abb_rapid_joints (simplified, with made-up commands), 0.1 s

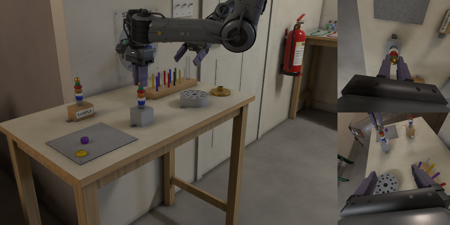R joints 48 47 -92 92 -16 12 -137, 442 -75 171, 17 81 -57, 98 -21 -1, 94. L joints 9 -8 17 90 -58 -102 -64, 455 234 150, 1 0 -100, 96 -27 1, 21. Torso joints 671. Base. Camera -189 1100 469, 48 -79 -37, -85 -52 -1
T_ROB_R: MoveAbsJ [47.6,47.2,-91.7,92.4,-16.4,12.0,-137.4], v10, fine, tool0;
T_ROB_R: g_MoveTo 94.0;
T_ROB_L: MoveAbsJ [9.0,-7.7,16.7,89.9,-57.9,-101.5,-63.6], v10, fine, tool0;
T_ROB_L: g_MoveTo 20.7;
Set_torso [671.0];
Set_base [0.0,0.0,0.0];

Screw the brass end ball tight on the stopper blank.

T_ROB_L: MoveAbsJ [11.3,-9.4,20.6,87.5,-68.1,-103.5,-77.4], v200, fine, tool0;
T_ROB_L: g_MoveTo 0.3;
